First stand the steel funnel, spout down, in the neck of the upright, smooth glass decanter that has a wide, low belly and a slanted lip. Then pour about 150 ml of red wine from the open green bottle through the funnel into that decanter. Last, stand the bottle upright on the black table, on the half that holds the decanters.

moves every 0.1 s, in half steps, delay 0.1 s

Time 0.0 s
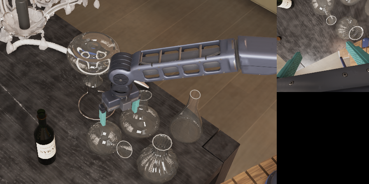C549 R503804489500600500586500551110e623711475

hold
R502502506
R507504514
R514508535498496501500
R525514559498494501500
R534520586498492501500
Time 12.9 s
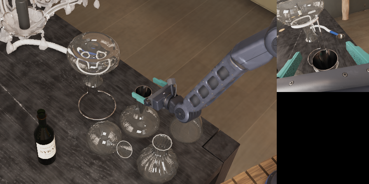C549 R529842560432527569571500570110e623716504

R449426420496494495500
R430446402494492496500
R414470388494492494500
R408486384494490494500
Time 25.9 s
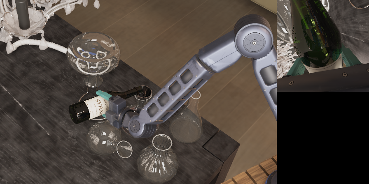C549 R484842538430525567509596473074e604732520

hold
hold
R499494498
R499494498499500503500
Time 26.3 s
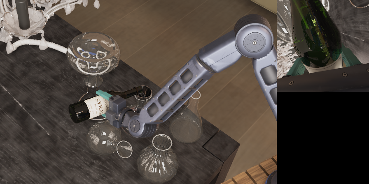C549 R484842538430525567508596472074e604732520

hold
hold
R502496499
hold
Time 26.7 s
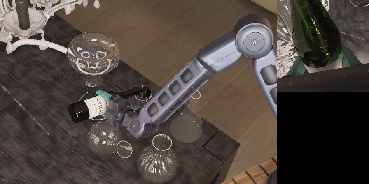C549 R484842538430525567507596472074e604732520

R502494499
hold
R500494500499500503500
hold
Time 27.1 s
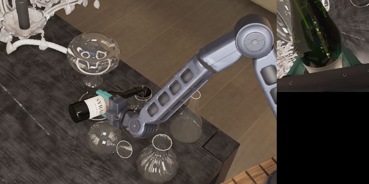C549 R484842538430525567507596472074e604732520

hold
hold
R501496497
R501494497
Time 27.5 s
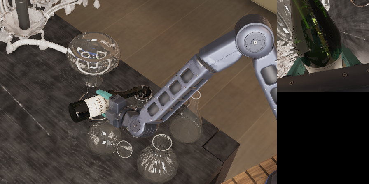C549 R484841538430525567506596471074e605732520

hold
R500494500499500503500
hold
R503500501501500497500
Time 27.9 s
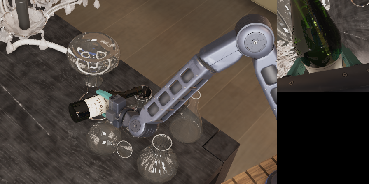C549 R484841538430525567506596471074e605732520

R503508501504500494500
R505516502508500487500
R508524504510500481500
R510528505515500476500
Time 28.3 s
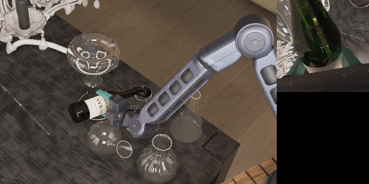C549 R484842538430525567509596473074e604732520

R513530506518500473500
R515522505519500470500
R515510505519500470500
R513498508516500473500
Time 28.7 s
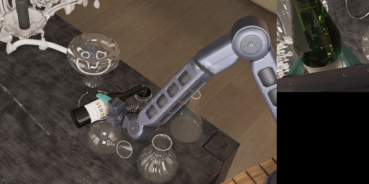C549 R486847539434529569522596481074e601733518

R508488504514500478500
R506488504
hold
hold
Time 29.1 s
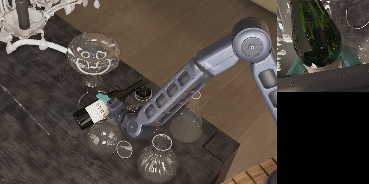C549 R488847540438531572535593490074e602731515

hold
hold
hold
hold
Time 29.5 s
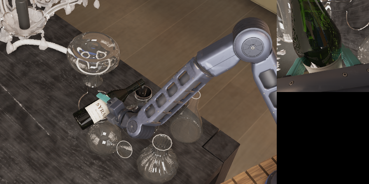C549 R488847540439532572536593490074e602731515

hold
hold
hold
hold
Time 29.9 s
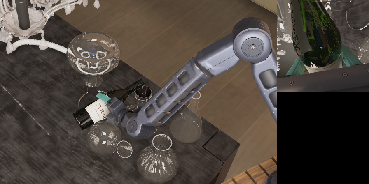C549 R488847540438532572536593490074e602731514

hold
hold
hold
hold
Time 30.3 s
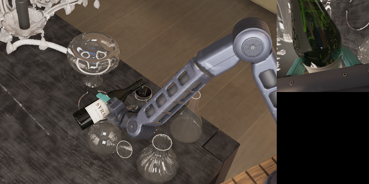C549 R488847540438532572536593490074e602731514

hold
hold
hold
hold
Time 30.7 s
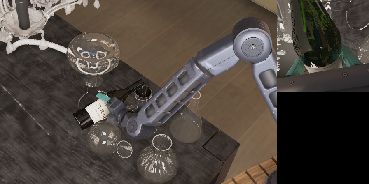C549 R488847540438532572536593490074e602731514

hold
hold
hold
hold
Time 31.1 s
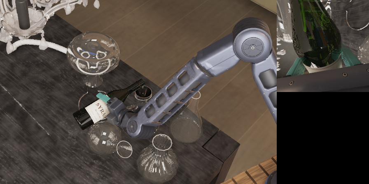C549 R488847540438532572536593490074e602731514

hold
hold
hold
hold
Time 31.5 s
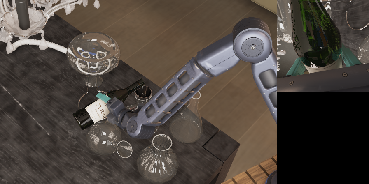C549 R488847540438532572536593490074e602731514

hold
hold
hold
hold
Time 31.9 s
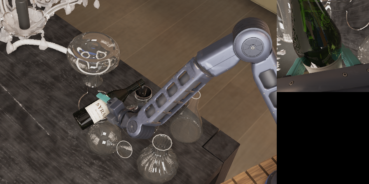C549 R488847540438532572536593490074e602731514

hold
hold
hold
hold
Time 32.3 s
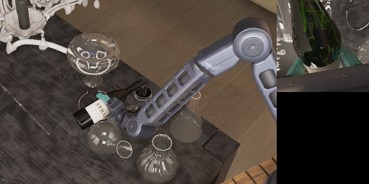C549 R488847540438532572536593490074e602731514

hold
hold
hold
hold
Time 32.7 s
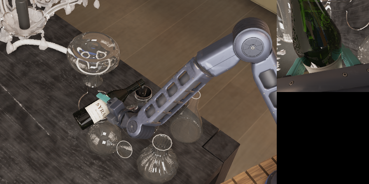C549 R488847540438532572536593490074e602731514

hold
hold
hold
hold
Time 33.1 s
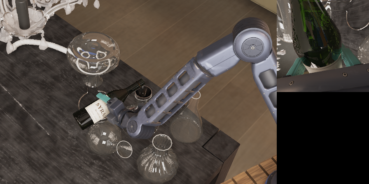C549 R488847540438532572536593490074e602731514

hold
hold
hold
hold
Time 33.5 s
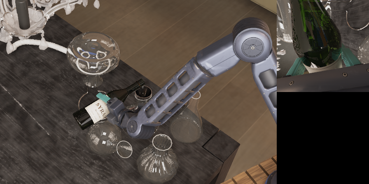C549 R488847540438532572536593490074e602731514

R496494495501500497500
R488490491504500494500
R474482481508500487500
R463474473514500480500
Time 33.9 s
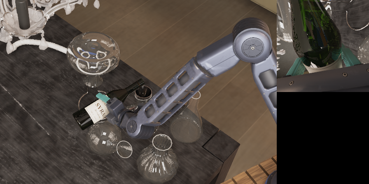C549 R487846540439532572537592491074e601731514

R451468462520498472500
R446466453524496466500
R447472445527492463500e465510461
R453478438531490462500
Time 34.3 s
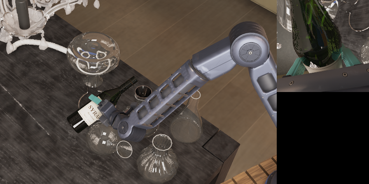C549 R481843535443533575550587500074e598732509

R459486436532486463500
R460494435534486463500
R461500437534486465500
R461508437534486463500
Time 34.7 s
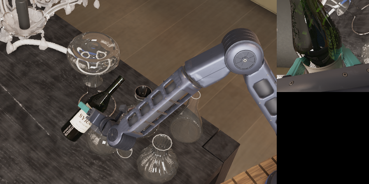C549 R474840526445531577566573517074e592734502

R462514439534486463500
R462518439532486463500
R462522441532486463500
R464528445532486463500
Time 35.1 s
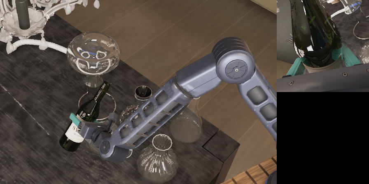C549 R467843515445528579578551536074e583739495

R464530445534486463500
R465536449534486463500
R466540452534484463500
R467544454532486463500
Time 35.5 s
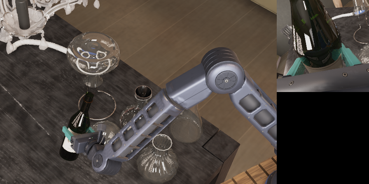C549 R462848508445525580583529548074e577743490

R472562463527488469500
R479580471521490476500
R487592481514494485500e445566489
R495594491507496491500e450566496
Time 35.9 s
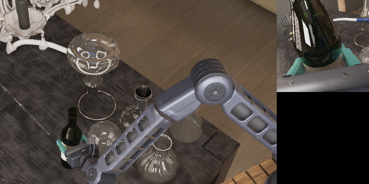C549 R458859501444522580582504557074e568753484

R498578494e460556501
R499560498
R499540498
R502528499
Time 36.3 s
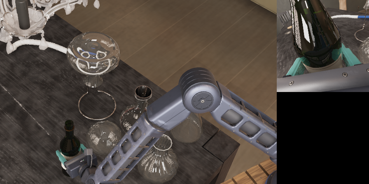C549 R457870500443521580581501558074e563760484

R502518499502500499500
hold
hold
hold
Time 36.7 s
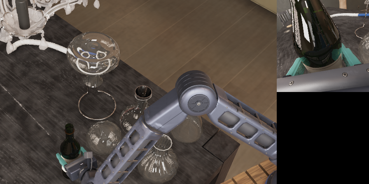C549 R457874500443521580581500558074e561763484

R500502500500500500536
hold
hold
hold
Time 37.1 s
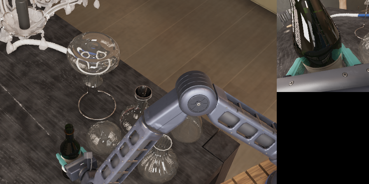C549 R457874500443521580581500558074e561763484

hold
hold
R502500499
R506498492
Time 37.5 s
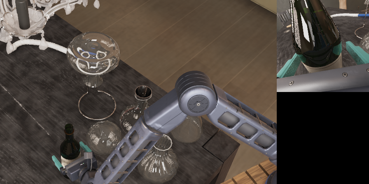C549 R457874500443521580581500558110e561763484

R513492483
R527484461
R540474444
R550454425
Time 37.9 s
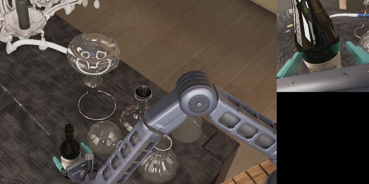C549 R459873498443521580581500558110e561762483

R556436419
R551422427
R543418441
R530430458
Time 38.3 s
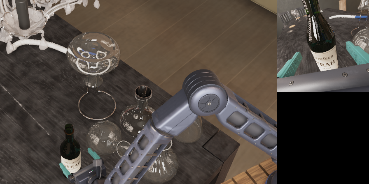C549 R467865487443521579581500558110e567754478

R520448472
R512472485
hold
hold
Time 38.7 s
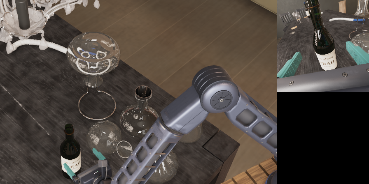C549 R471856481443521580581500558110e572747475

R500498500
hold
hold
hold
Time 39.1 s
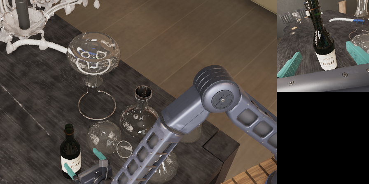C549 R471855481443521580581500558110e572746475

hold
hold
hold
hold
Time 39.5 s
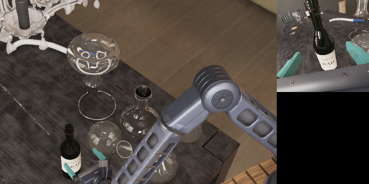C549 R471855481443521580581500558110e573746475

hold
hold
hold
hold
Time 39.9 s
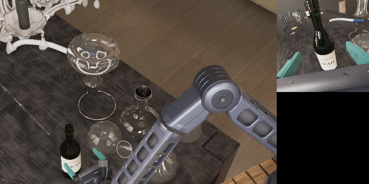C549 R471855481443521580581500558110e572746475

hold
hold
hold
hold
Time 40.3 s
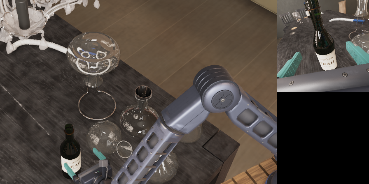C549 R471855481443521580581500558110e572746475

done
